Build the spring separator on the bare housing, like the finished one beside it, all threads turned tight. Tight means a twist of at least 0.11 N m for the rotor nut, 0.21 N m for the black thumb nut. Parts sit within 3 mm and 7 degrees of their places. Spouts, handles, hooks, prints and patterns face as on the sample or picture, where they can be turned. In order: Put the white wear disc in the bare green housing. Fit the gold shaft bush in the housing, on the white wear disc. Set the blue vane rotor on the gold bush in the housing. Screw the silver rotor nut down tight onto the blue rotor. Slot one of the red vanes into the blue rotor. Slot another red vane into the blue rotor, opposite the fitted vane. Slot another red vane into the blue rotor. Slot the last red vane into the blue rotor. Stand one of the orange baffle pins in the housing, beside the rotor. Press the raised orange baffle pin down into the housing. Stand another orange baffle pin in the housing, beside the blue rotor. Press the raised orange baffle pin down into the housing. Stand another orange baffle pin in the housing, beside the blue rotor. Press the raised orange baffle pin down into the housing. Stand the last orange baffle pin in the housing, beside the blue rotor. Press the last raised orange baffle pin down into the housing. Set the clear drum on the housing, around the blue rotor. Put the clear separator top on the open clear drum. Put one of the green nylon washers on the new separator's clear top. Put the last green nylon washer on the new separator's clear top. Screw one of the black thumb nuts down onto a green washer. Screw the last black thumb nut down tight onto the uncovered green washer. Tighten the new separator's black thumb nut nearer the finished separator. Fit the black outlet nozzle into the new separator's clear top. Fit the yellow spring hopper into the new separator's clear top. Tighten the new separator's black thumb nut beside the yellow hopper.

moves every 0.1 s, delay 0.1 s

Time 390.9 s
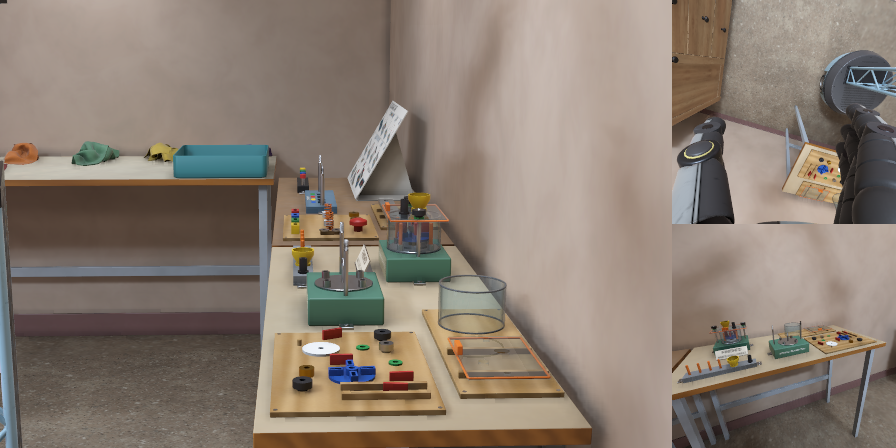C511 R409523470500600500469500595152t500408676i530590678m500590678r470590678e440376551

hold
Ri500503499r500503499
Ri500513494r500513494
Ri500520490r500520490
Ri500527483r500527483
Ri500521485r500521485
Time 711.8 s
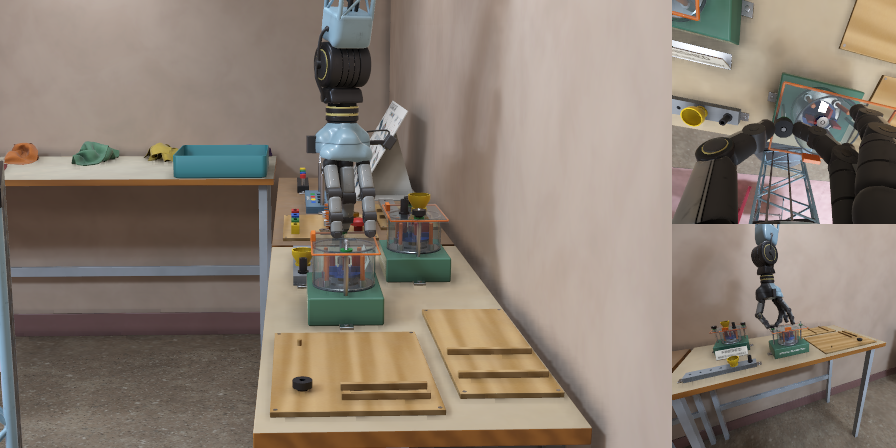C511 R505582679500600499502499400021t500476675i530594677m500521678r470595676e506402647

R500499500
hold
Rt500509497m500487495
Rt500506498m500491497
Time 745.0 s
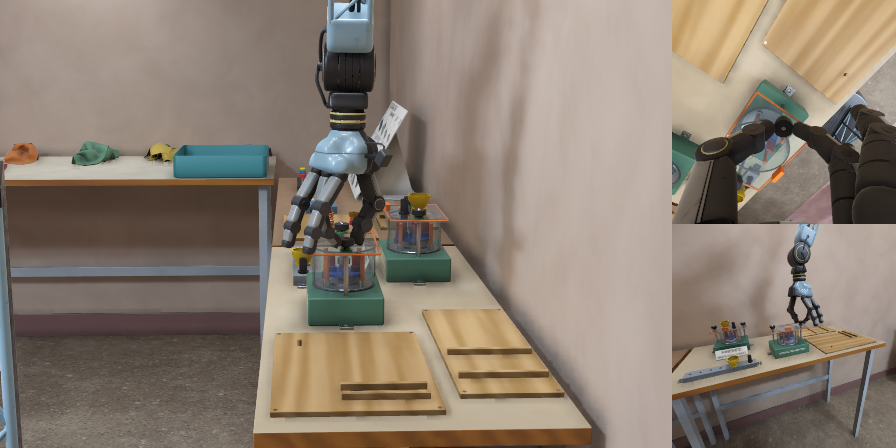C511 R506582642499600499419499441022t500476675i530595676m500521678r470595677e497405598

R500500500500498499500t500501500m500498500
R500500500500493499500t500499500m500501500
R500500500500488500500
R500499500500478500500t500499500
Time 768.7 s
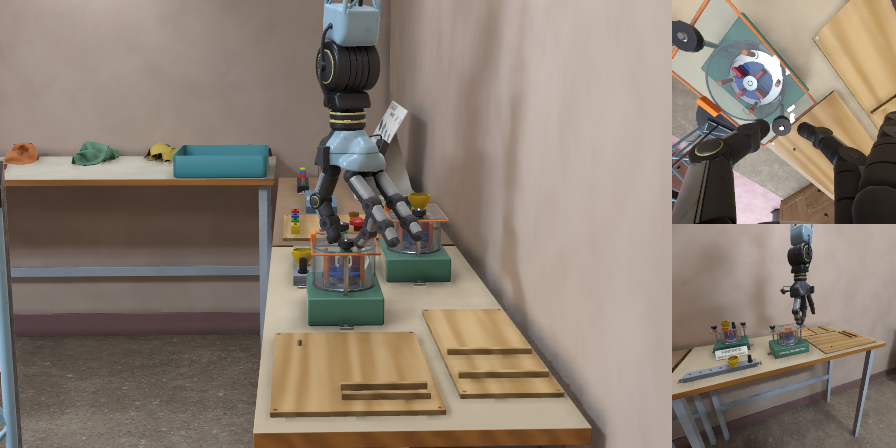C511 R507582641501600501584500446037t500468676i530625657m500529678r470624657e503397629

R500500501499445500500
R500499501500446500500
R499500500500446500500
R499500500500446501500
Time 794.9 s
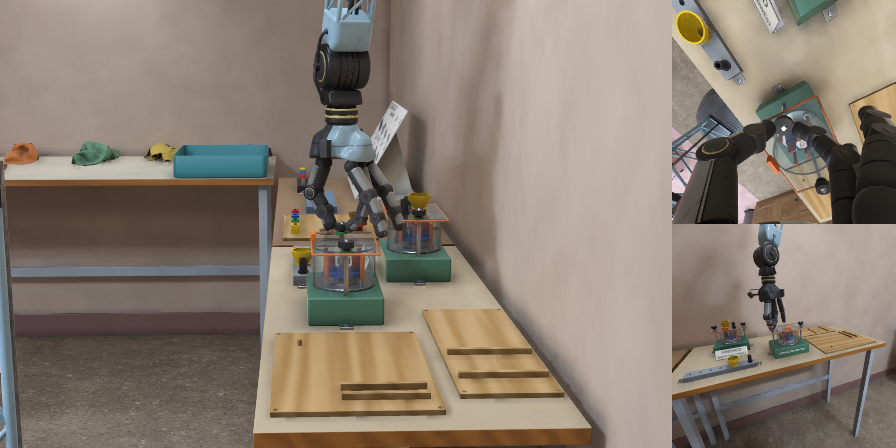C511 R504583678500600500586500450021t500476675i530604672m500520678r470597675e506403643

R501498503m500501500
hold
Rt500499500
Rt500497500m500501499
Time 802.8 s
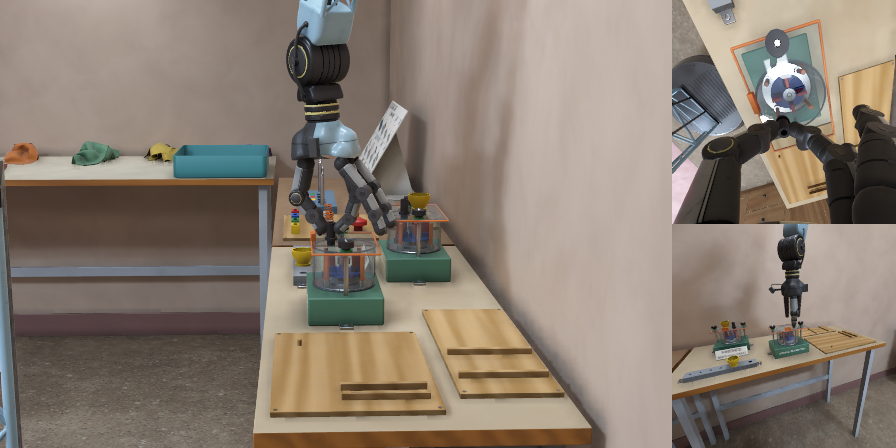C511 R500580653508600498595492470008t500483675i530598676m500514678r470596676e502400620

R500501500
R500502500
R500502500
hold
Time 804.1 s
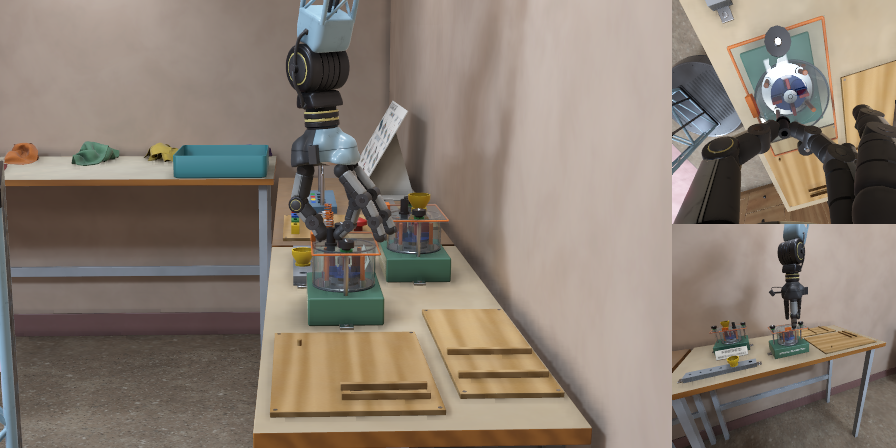C511 R500582653508600498595491470008t500483675i530598676m500514678r470596676e503403619

hold
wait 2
R500499500t500515494m500476489r500499500
Rt500505498m500491497
Rt500499500m500501500r500501500
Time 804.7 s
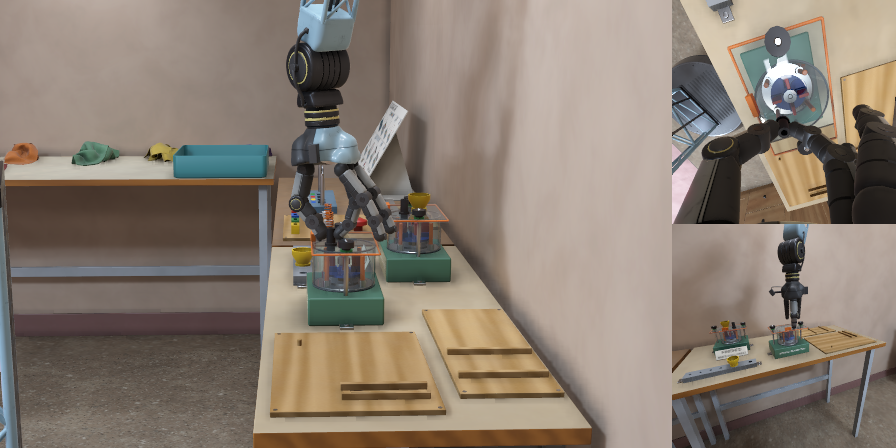C511 R500582653508600498595492470011t500482675i530598676m500515678r470595676e503402620

Rr500501500
hold
Rt500499499m500500499
Rt500497499m500502499
Rt500494500i500509495m500507500r500509495
Rt500494501i500515491r500517490
Rt500497501i500519487m500504500r500518489
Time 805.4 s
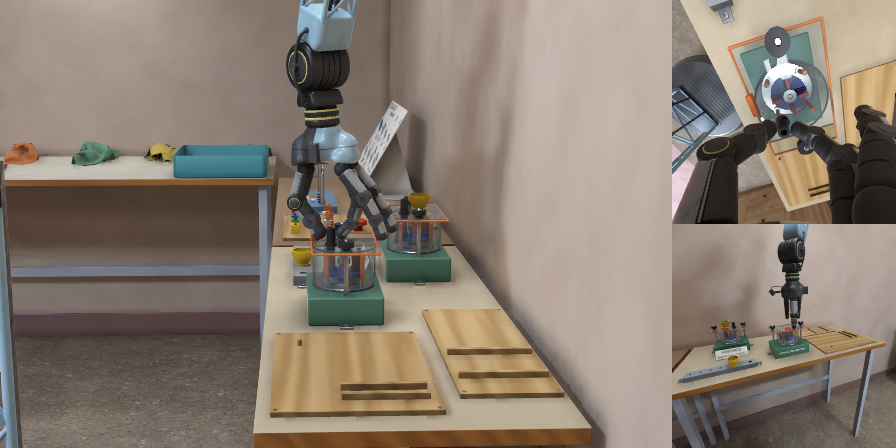C511 R500582653508600498595492470022t500476675i530605672m500522678r470604672e503402620

Ri500517488r500516489
Ri500512491r500513490
Ri500507494r500509493
Ri500503497r500506495
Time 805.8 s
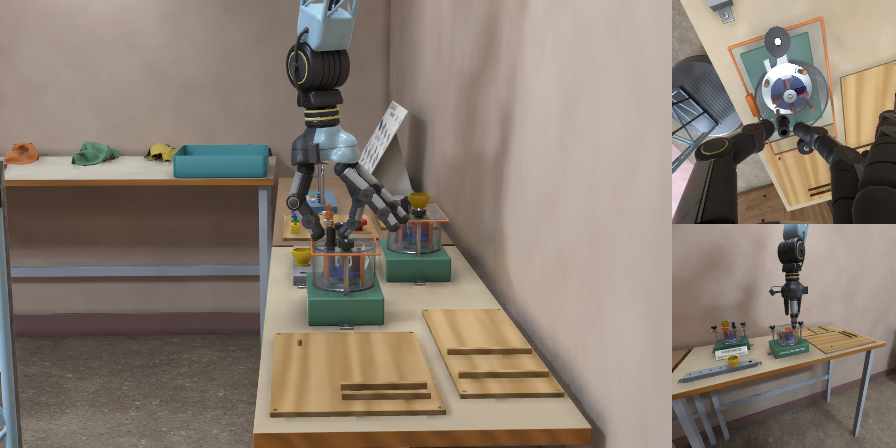C511 R500582653508600498595491470024t500475676i530623659m500523678r470622659e503402620

Ri500502498
Ri500505496
hold
R500497500t500498500i500502498m500502500
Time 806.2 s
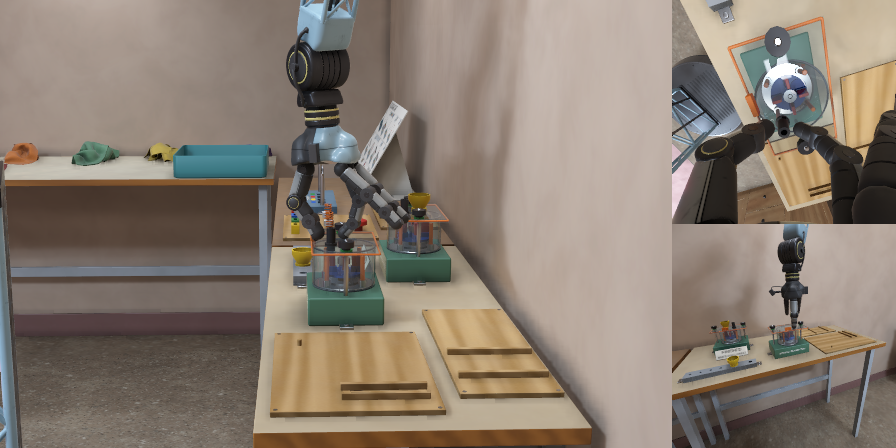C511 R500582653508600498595492470024t500475676i530624657m500523678r470625657e503402620

R500487500t500494500m500506500
R499476504500501500500t500491500m500509500e494475508
R495474522500505501500t500489500m500510500e496475519
R490480543500509501500t500489500m500511500e501485531
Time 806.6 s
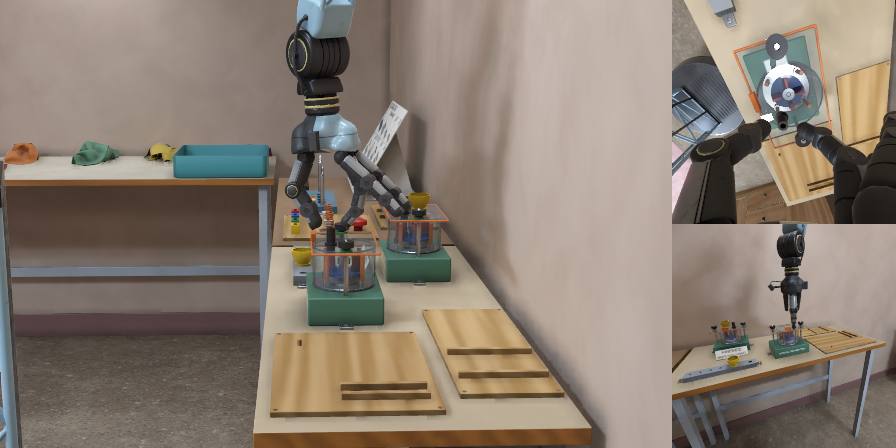C511 R499574656508600498594492467041t500467676i530624657m500531678r470625657e501394623

R488493559500511500500e507502539
R487504564499511500500m500504500e511515541
R487511564499511500500
R487513564500511500500
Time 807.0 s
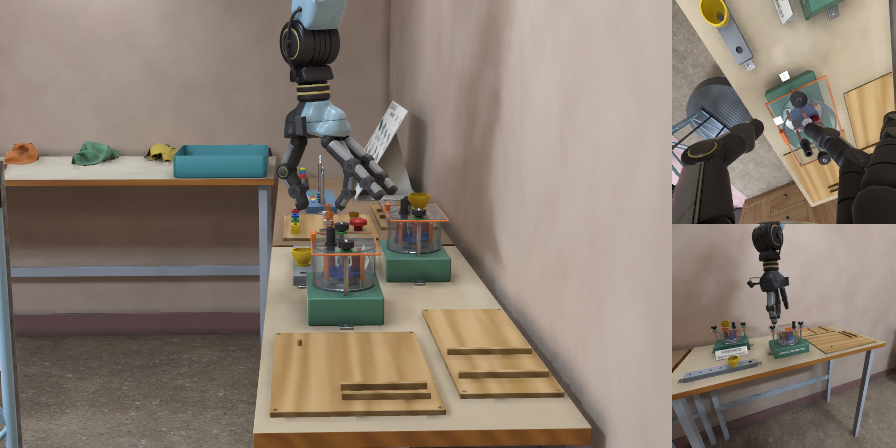C511 R494574682507600496587492452055t500460676i530624657m500538678r470625657e505399640

R487515565501511500500e508529542
R487517565501511500500e506531541
R487521562500512500500e504537543
R488526559500512500500e503540540
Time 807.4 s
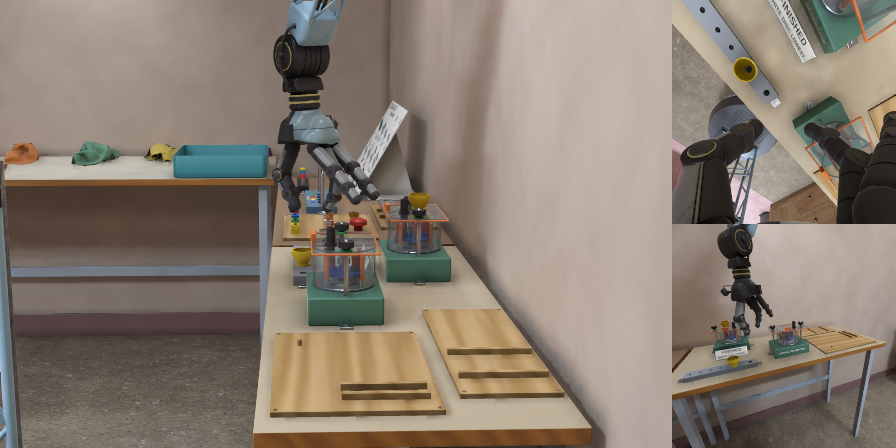C511 R489581708506600495578492438055t500460676i530624657m500538678r470625657e508412658

R489535550501511500500
R492542539501510500500
R495539523501507500500
R498530511501504499500
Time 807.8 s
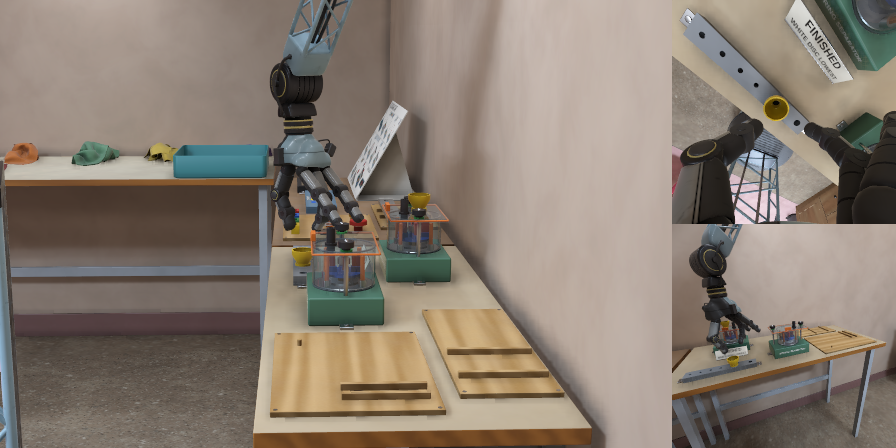C511 R485597725504600494568493427055t500460676i530624657m500538678r470625657e508430671

R500516502
hold
R501500499501500500500
hold
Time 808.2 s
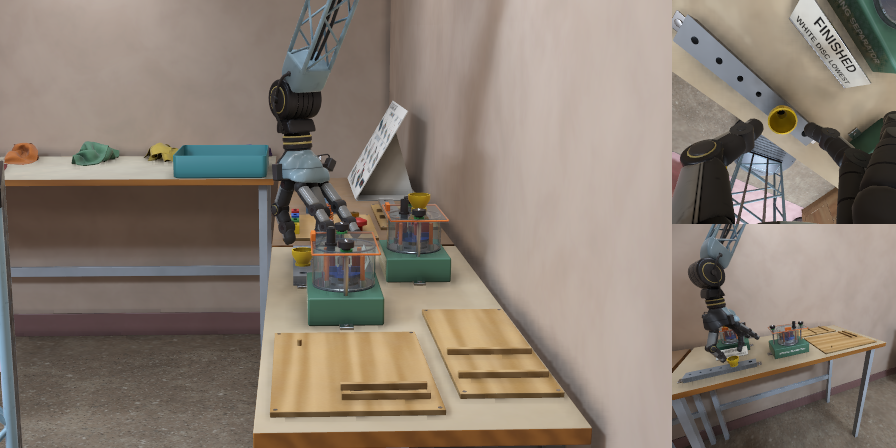C511 R485601726505600495567493426055t500460676i530624657m500538678r470625657e508435672

R500501500
R500508500
R500515500
R500516500
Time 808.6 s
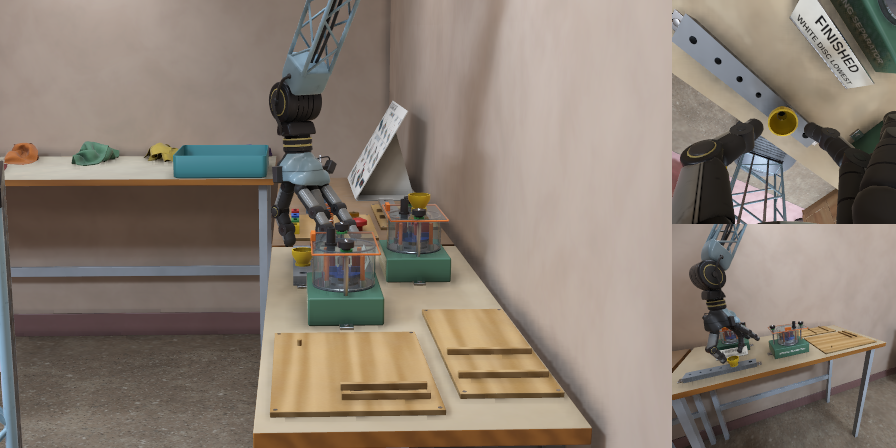C511 R485604726505600495567493426055t500460676i530624657m500538678r470625657e508437672

R500512500
R500506499
R500502499
hold
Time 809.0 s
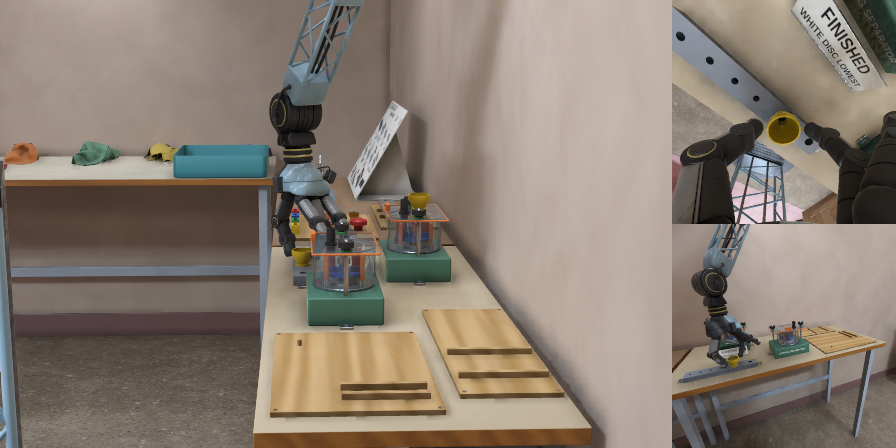C511 R485607726505600495567493426055t500460676i530624657m500538678r470625657e507440673

hold
Rt500502500m500498500
Rt500505500m500495500
Rt500505500
Rt500505500m500495500
Rt500505500m500495500
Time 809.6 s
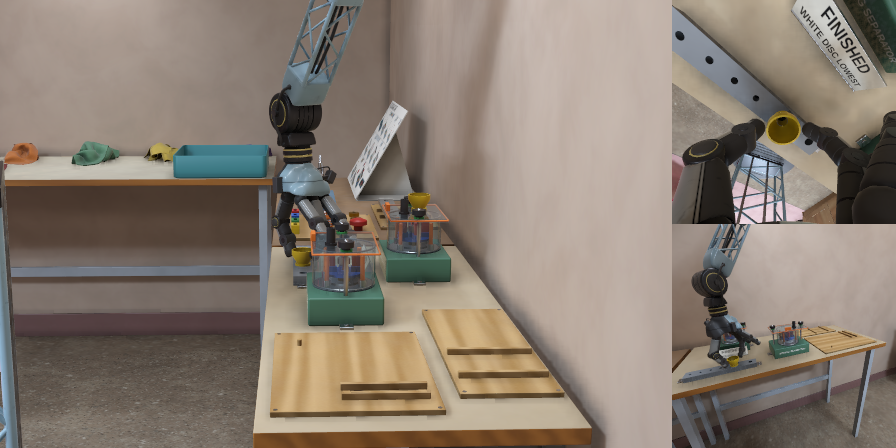C511 R485607726505600495567493426047t500463676i530624657m500534678r470625657e507440673

Rt500505500m500495500
Rt500501500m500499500
Rt500506498i500497502m500490497r500497503
Rt500513496i500493506m500480494r500493506
Rt500518495i500492506m500473491r500493506
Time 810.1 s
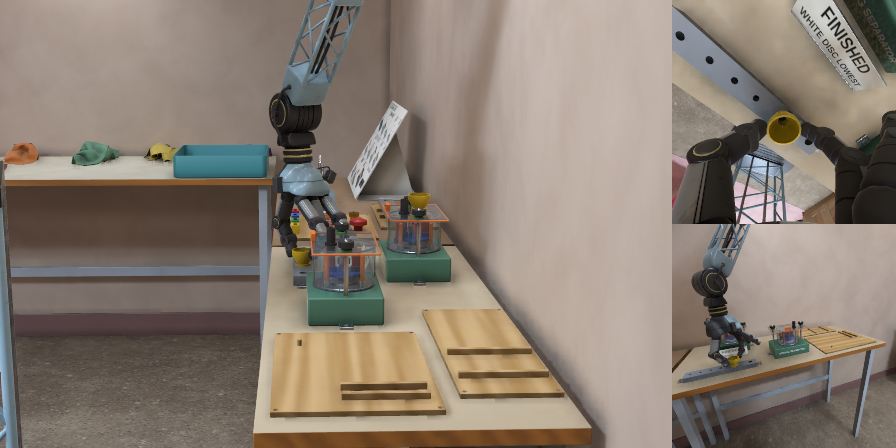C511 R485607726505600495567493426040t500467676i530621660m500530678r470622659e507440673

R500499500t500517495i500492506r500492506
R500494500t500518494i500492506m500474491r500492506
R500486500i500492505r500492506e501489497
R501476498t500518495i500492505r500492505e502480493
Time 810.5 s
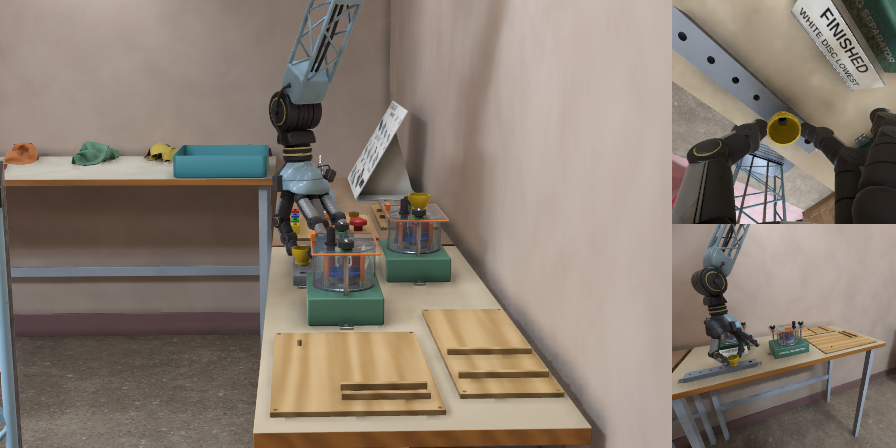C511 R485605726505600495567493426039t500468675i530611667m500530677r470612667e508438672

R502467493i500492505r500492505
R506459483t500517495i500492505r500493504
R511455472i500492505r500492504e502454470
R515457461i500492504e501453461
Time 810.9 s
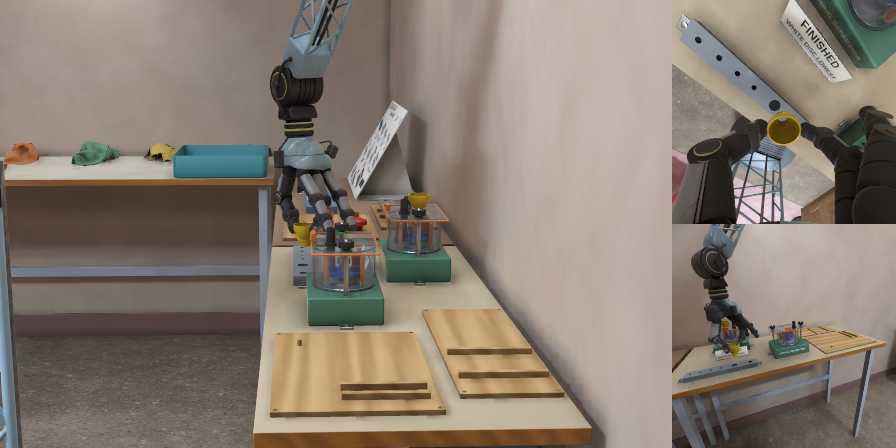C511 R488589720506600495567493426039t500468675i530601673m500530677r470603673e508422664

R517462453r500494503e498456459
R519468450r500494503e495459460
R520472449e493463459
R521475447i500498501e491464460
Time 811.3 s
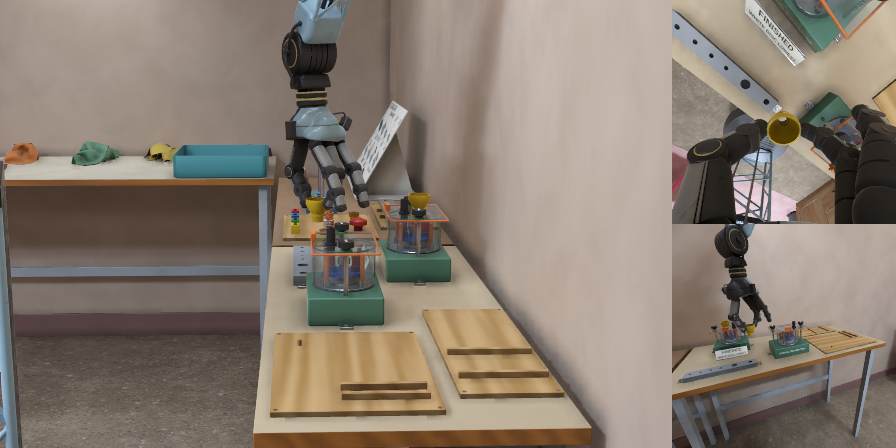C511 R495575700505600496567493426039t500468675i530596676m500530677r470595676e507405647

R521476446e489466461
R520480445e488469463
R520486446e488475465
R519501450e493492469
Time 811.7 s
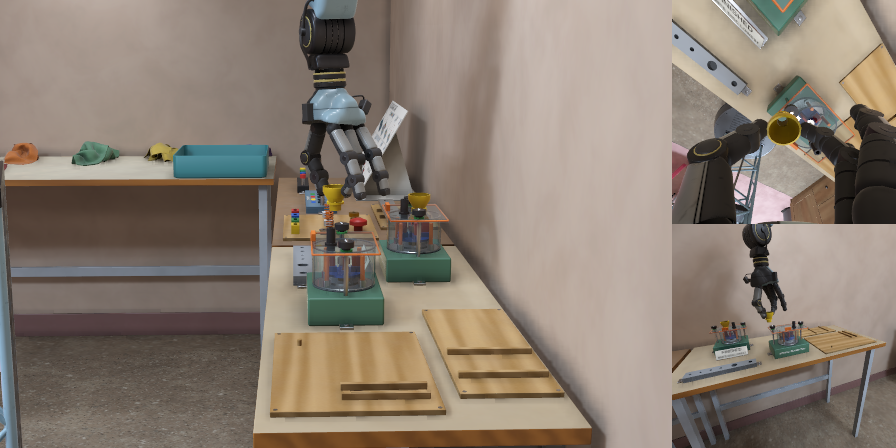C511 R504566677505600496568493427039t500468675i530595676m500530677r470595677e502392631

R517516457499501500500e499508475
R511524473e504520484
R505523489
R500515499
